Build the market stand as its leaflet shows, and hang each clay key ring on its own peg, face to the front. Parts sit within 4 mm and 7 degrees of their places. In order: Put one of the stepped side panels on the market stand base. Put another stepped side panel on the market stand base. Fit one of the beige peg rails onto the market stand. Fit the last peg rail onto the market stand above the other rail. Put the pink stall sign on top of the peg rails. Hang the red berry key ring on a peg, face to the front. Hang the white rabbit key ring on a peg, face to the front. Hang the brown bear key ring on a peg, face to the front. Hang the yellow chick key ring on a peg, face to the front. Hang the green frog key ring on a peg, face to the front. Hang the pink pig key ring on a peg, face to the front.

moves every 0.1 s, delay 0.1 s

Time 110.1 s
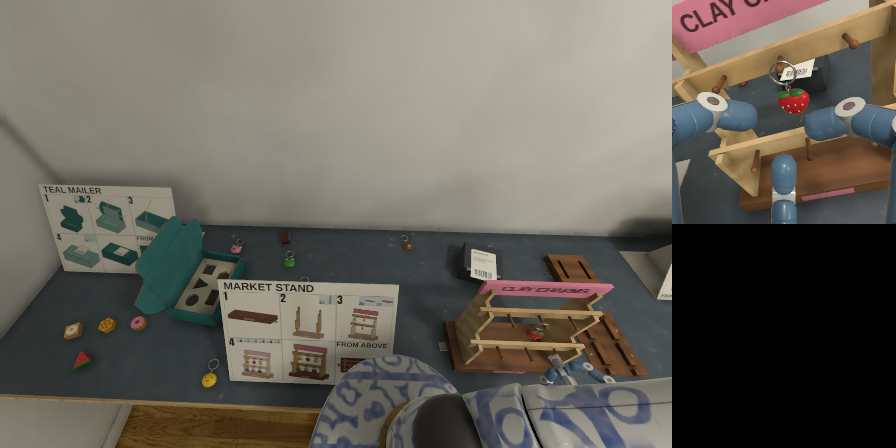C548 R614658294501521598568572484038t500470635i522513630m478512630e608567260 E502548

R499496491502498484500
R499495491502498484500t500499499
R500495492502499485500m499501501
R500497495501500491500
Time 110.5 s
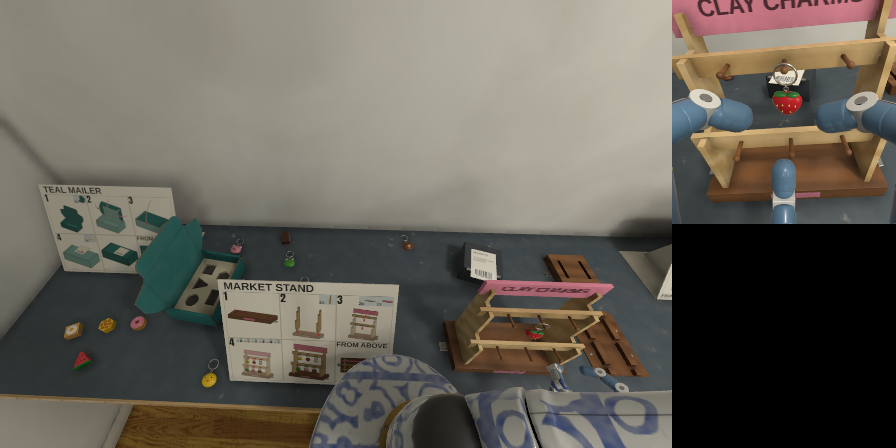C548 R614655290503517598584553488046t500468633i527515632m473515632e607567255 E502548

hold
hold
hold
hold
R500504511497499500500t500505500i496497501m505497500
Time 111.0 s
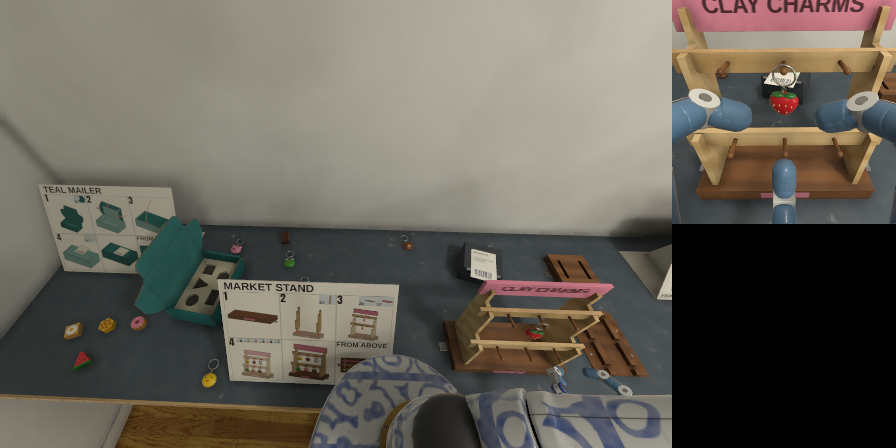C548 R614655289504517598586549488047t500468633i527516632m473516633e607567254 E502548

R500507522494499500500t500511500i491495501m510494500e496494521
R500508527493500500500i490494500m510494500e495493525
R501507527493500501500t500511500i489494500m510494500
R501507526493500501500t500502499i496498498m503498498
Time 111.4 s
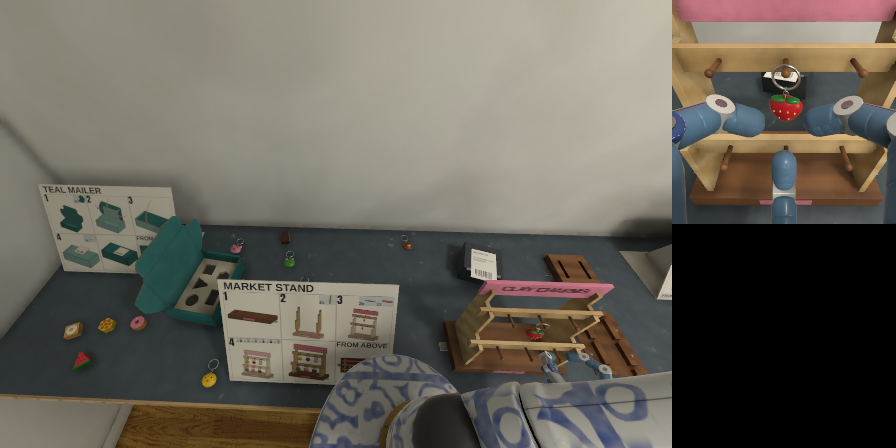C548 R614658299503525597586548485028t500478633i519511633m481511633e606565261 E502548

R500507525494500500500t500508495i489494492m511494492
R500505522t500501500i498499500m502499500
R500503516t500502501
R500501509t500499501i500500502m500500502
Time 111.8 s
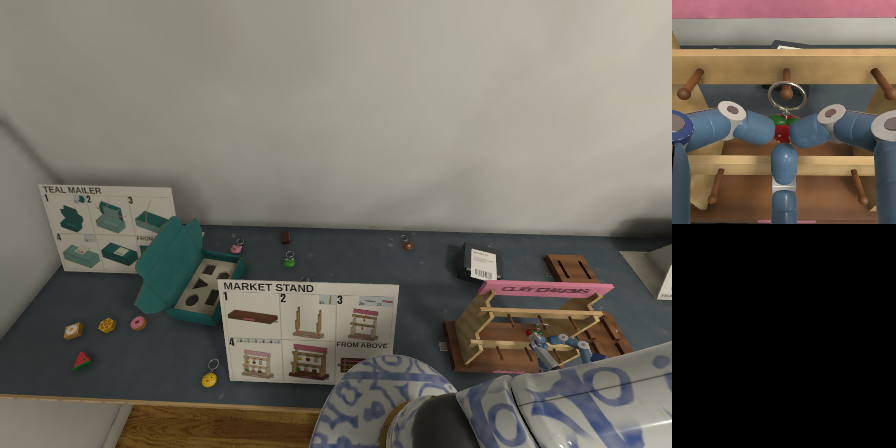C548 R614661309503531595586548482013t500484631i511507630m489507630e604563269 E502548

Rt500509495i488493492m512493492
Rt500502500i498498499m502498499
Rt500499502i503502502m497502502
hold
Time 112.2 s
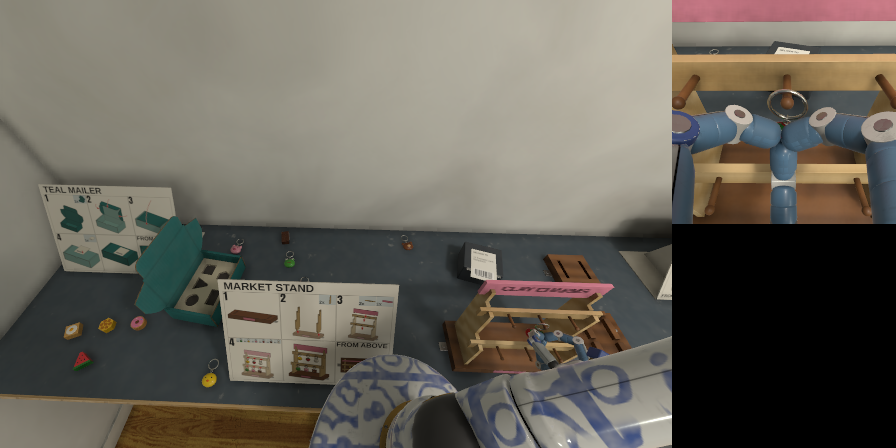C548 R614661311503531595586547482003t500488630i507504629m493504628e603563270 E502548

hold
R501500501499500500500
R502500502
R502500503
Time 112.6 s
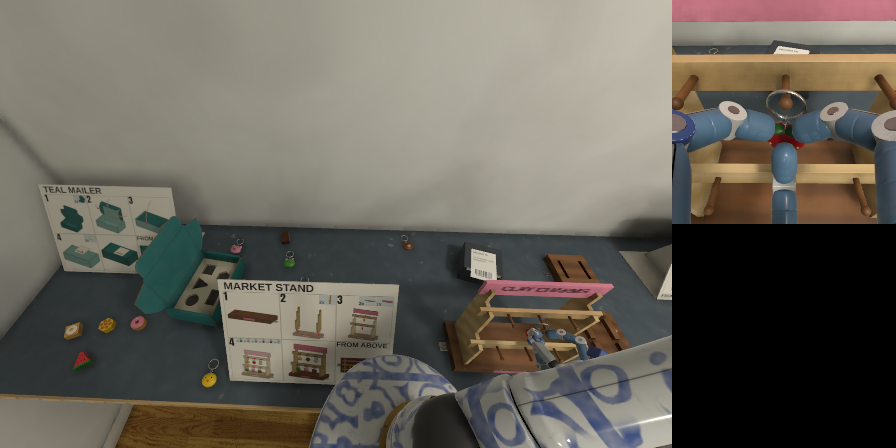C548 R615661311503532595586547482015t500484632i513508632m487508632e603563270 E502548

R501500503
R500500503
R500500503
R500500503
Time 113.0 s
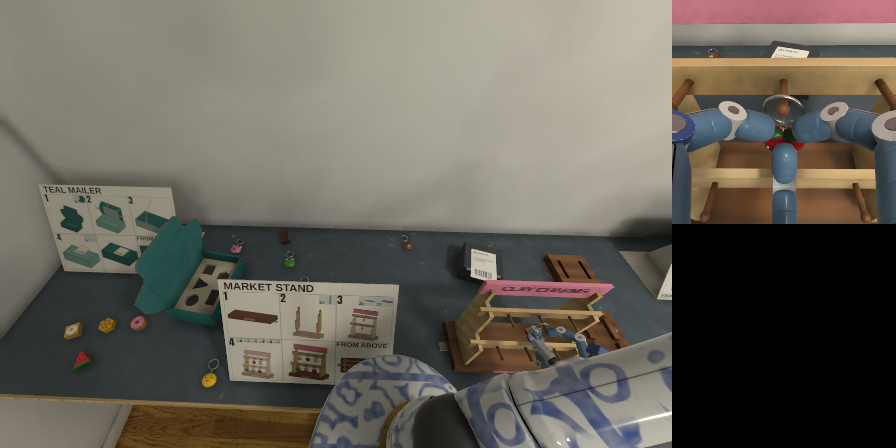C548 R615661312503532595586547482015t500484632i513508632m487508632e603563271 E502548

R500500503
R500500503
R500501503
hold
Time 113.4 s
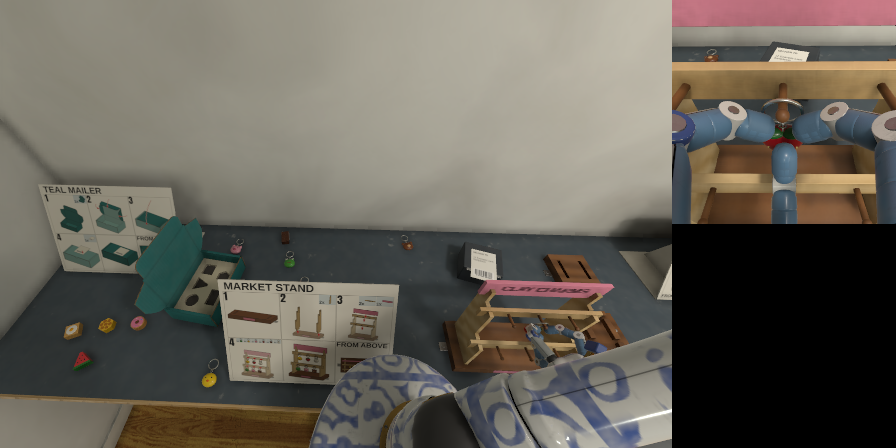C548 R615662314503532595586547481015t500484632i513508632m487508632e603563272 E502548

hold
hold
R500499502500501499500
R499499503
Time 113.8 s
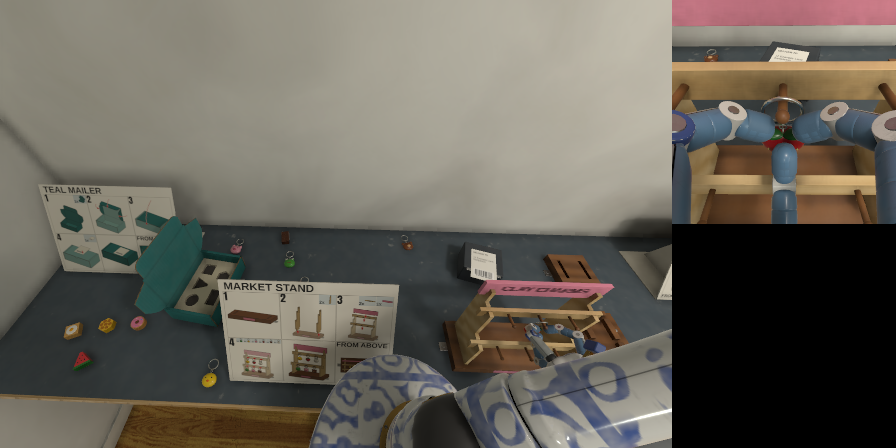C548 R615662314503532595586547481015t500484632i513508632m487508632e603563272 E502548

R499500503
R500500503
hold
hold
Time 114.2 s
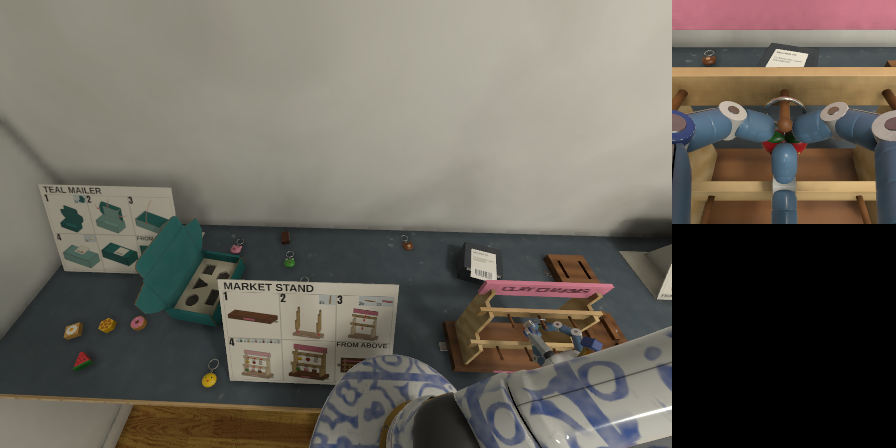C548 R615662315504532595586547481015t500484632i513508632m487508632e602563273 E502548

hold
R500499491t500495500i506503500m495503500
R500497481501500501500t500489501i510506501m490506501
R500494472503499501500t500485501i514508501m486508501
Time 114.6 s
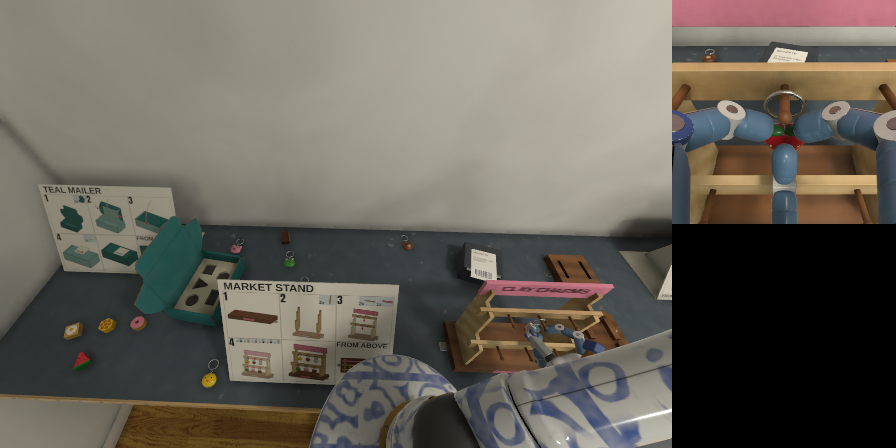C548 R615661312504532595586547481020t500482633i515509632m485509632e603562272 E502548

R500493466505499500500
R500491464507500500500t500494500i506503500
R500491465507500500500t500498499
R499492470506499500500
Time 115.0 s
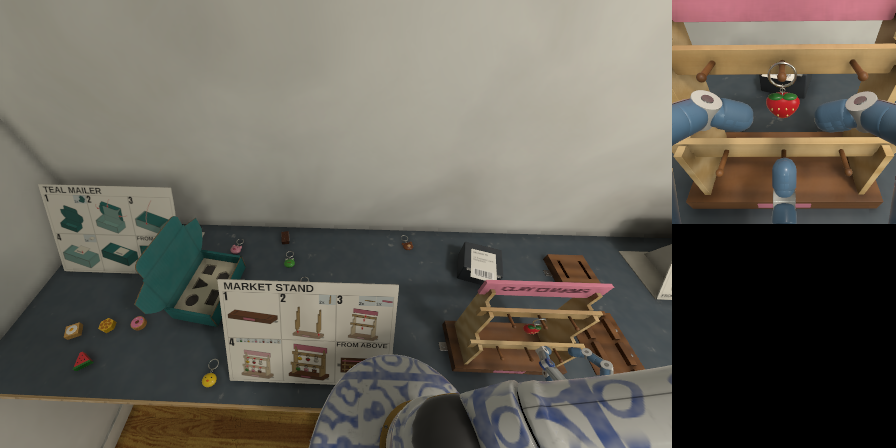C548 R615658298504524597586548485047t500469633i527516633m473516633e605564263 E502548

R499493477505500500500
R500496487504500500500
hold
hold
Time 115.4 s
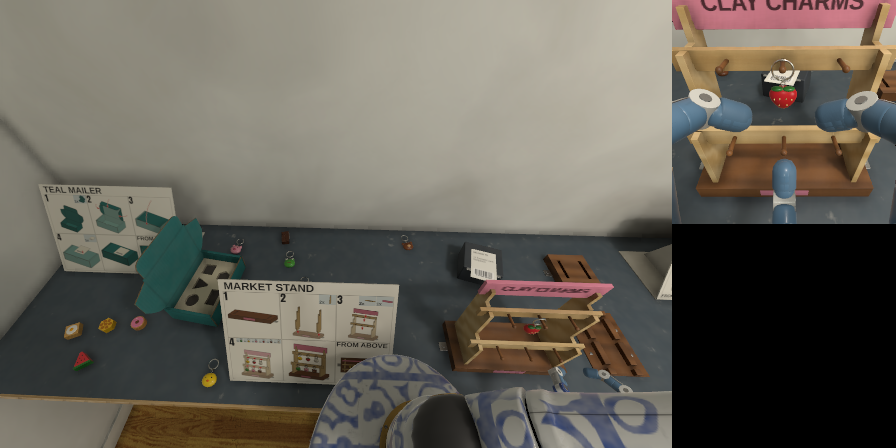C548 R614655289503518598586549488047t500468633i527515633m472516633e607567255 E502548

hold
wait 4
R500501500
hold
hold
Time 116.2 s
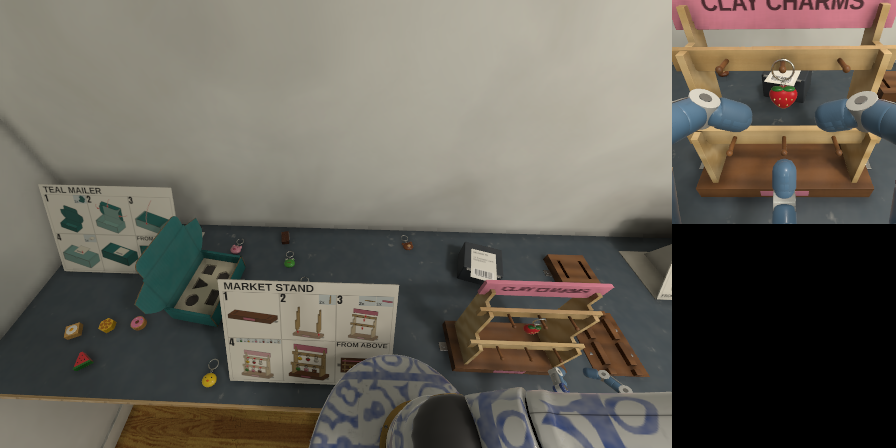C548 R614655289503518598586549488047t500468633i527515633m472516633e608568255 E502548

hold
R504487513497500500500
R507473527495500500500
R507467535494500500500
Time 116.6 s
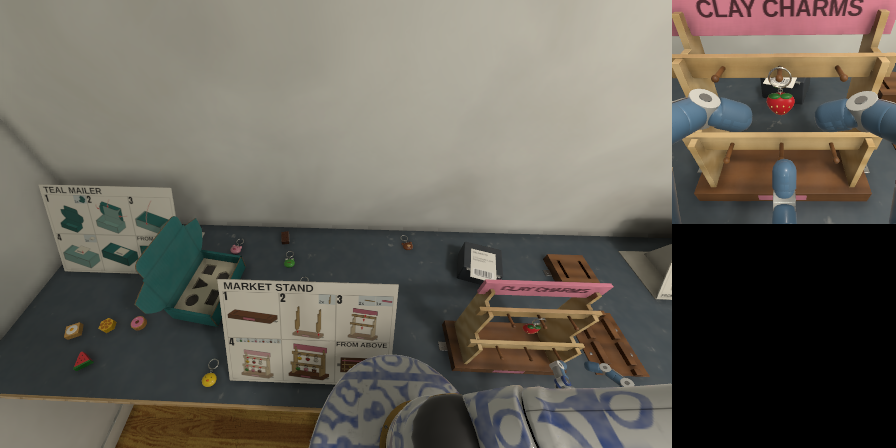C548 R616652293503520598586549487047t500468633i527515633m472516633e605565257 E502548

R509465536493500500500
R509464537492500500500
R507465538492500500500
R505467540492501500500
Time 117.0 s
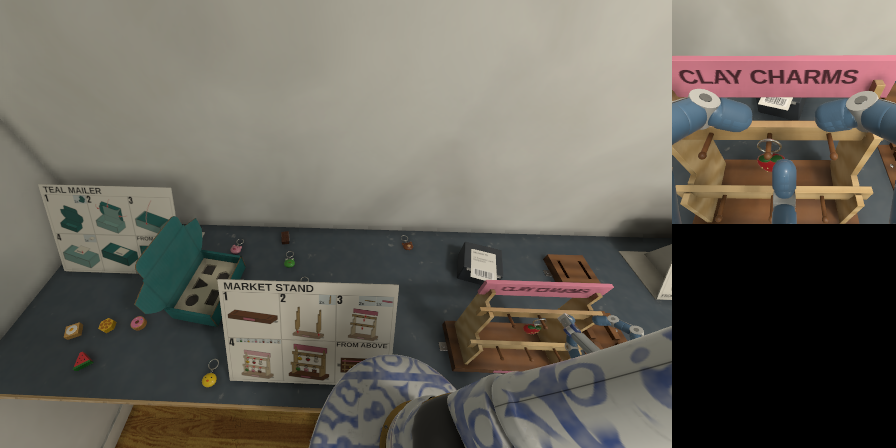C548 R620637310503531595586547482047t500468633i527515633m472516633e586547267 E502548

R504468542491501500500
R499471544490500500500
R494475545489500500500
R488481546488501500500
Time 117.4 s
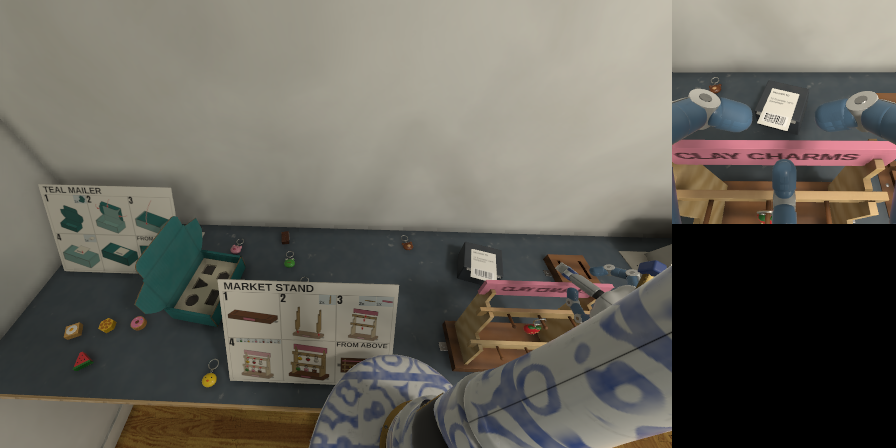C548 R620624329502545589586545475047t500468633i527515633m472516633e566536269 E502548

R482488547487501500500
R475497545487500500500
R469505541487500500500
R464512535487500500500
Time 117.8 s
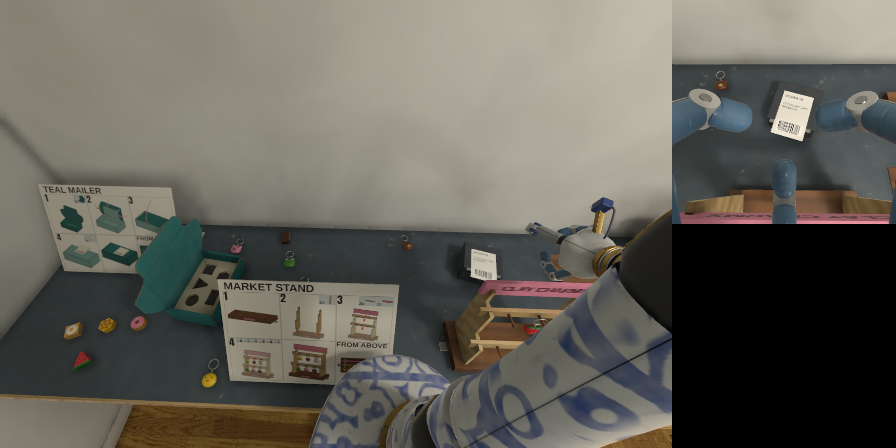C548 R611620349502561579585540467047t500468633i527515633m472516633e553533269 E502548

R461516530488500500500
R460519525489501500500
R459522521489501500500
R458524518490500500500
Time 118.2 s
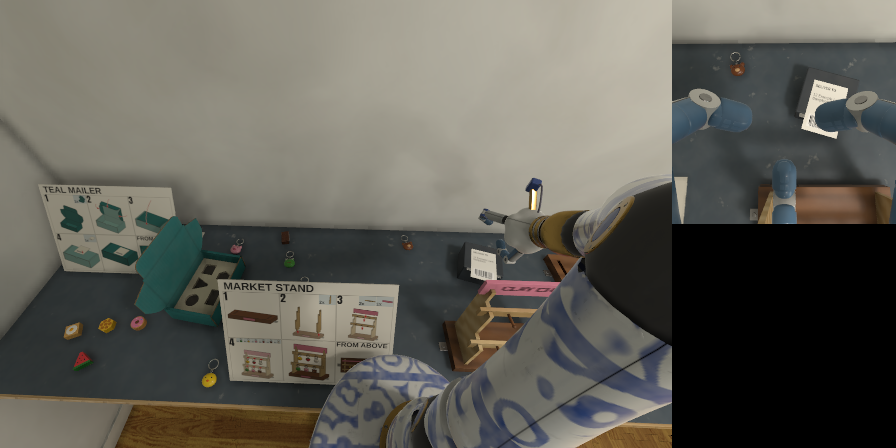C548 R594628361503574567585534459047t500468633i527515633m472516633e548532271 E502548

R457525516491500500500
R457526513491500500500
R456527511491500500500
R456527509492500500500
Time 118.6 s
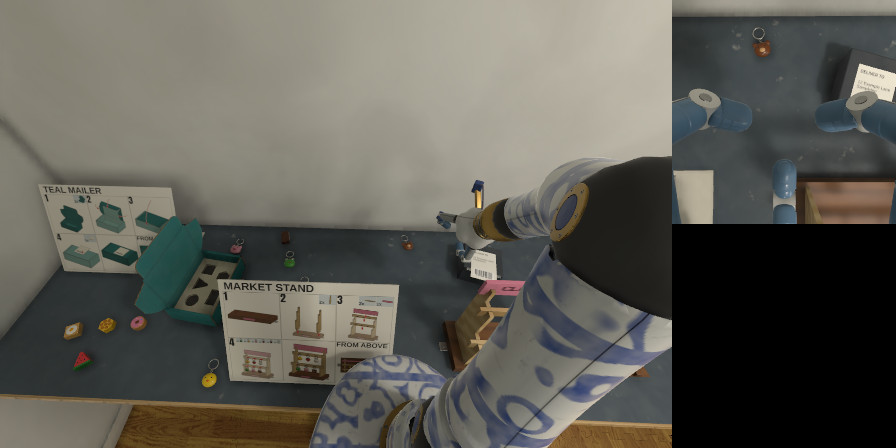C548 R575640368503583555585527455047t500468633i527515633m472516633e547533277 E502548

R457526508492500501500
R456527507492500501500
R456527506492500501500
R455526504493500500500
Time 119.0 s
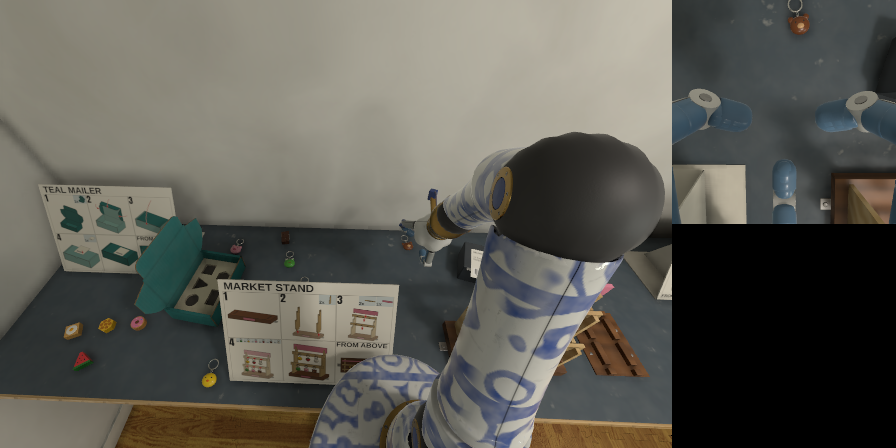C548 R555653371502589545585522452047t500468633i527515633m472516633e541536288 E502548

R455526503493500500500
R455526503493500501500
R455526503493500501500
R455525501493500500500
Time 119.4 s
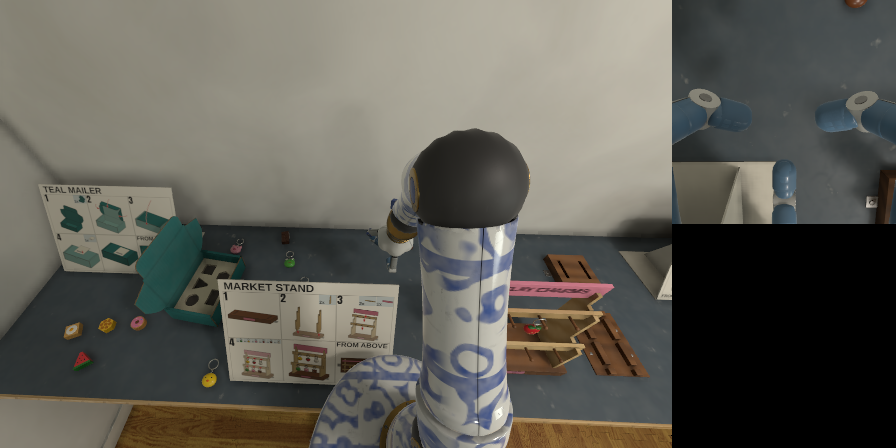C548 R535665373501594535585517450047t500468633i527515633m472516633e528542299 E502548

R454524500494500500500
R454524500494500500500
R455523499494500501500
R454522498494500501500
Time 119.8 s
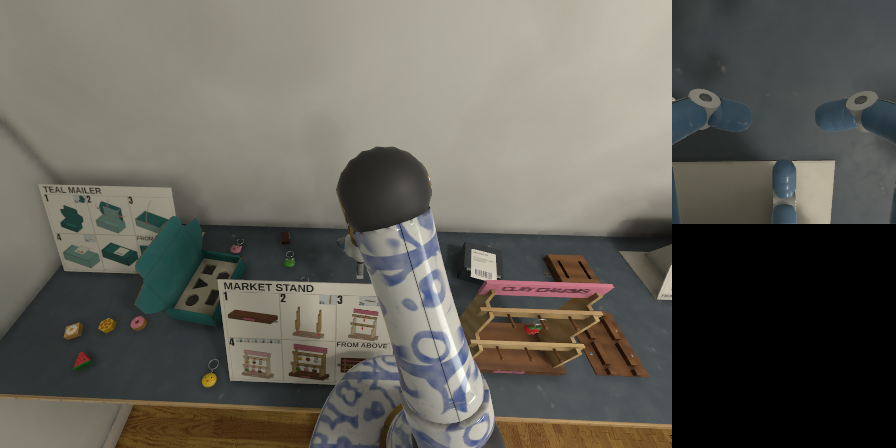C548 R514676373502597525585512448047t500468633i527515633m472516633e511550306 E502548

R453522498494500501500
R453522498494500501500
R454521498494500500500
R456519498494500500500
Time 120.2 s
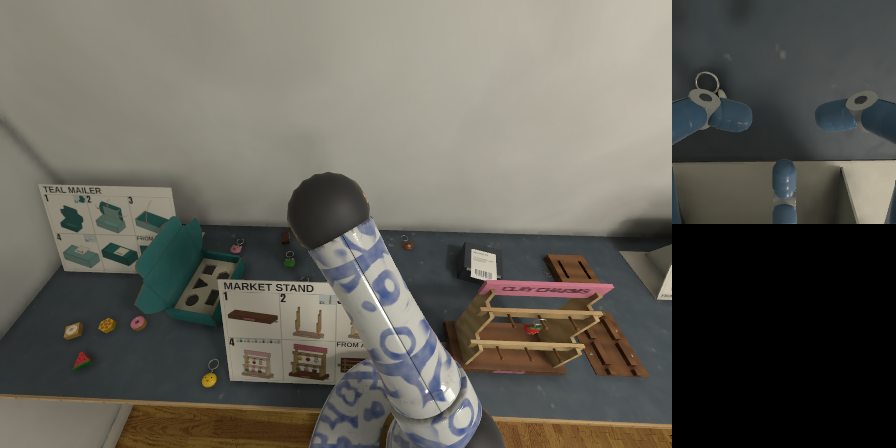C548 R493686372501599515584507447047t500468633i527515633m472516633e497561309 E502548

R460518498495500501500
R466515498496500501500
R473512498497500501500
R485507499498500501500
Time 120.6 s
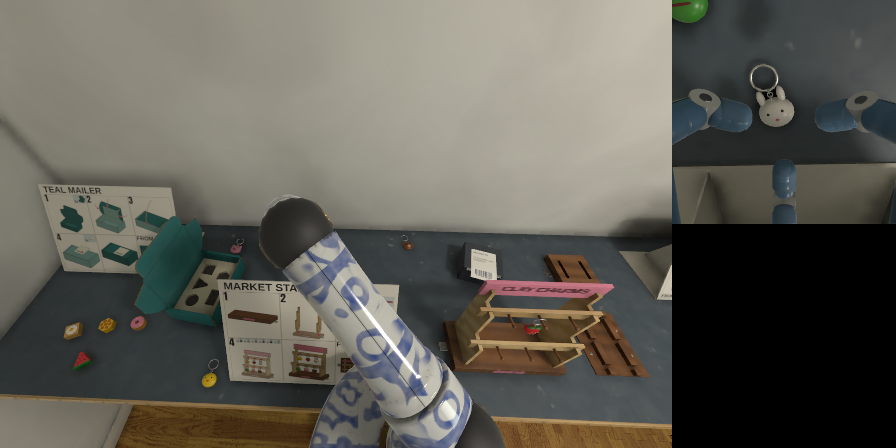C548 R478693371502600508584503446047t500468633i527515633m472516633e486572310 E502548

R496502500
R500499500
hold
hold
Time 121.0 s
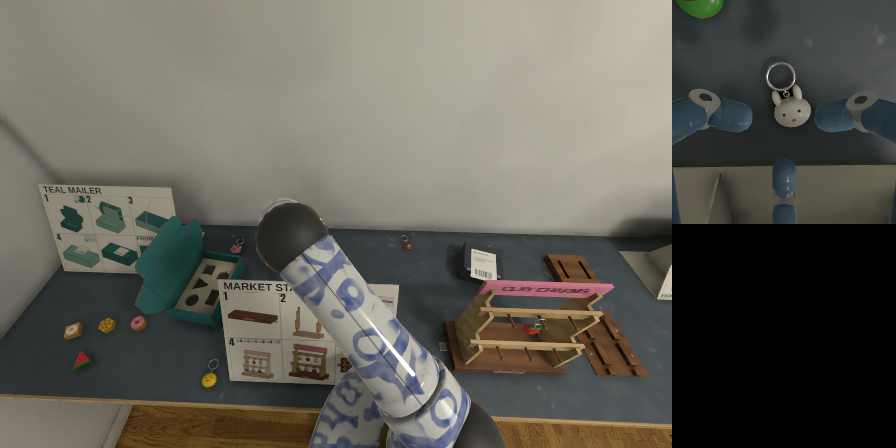C548 R474695371501600506584503446047t500468633i527515633m472516633e485574310 E502548

hold
R502506497497494500500
R503513494494489500500
R503516493492487500500
R503516493492487499500
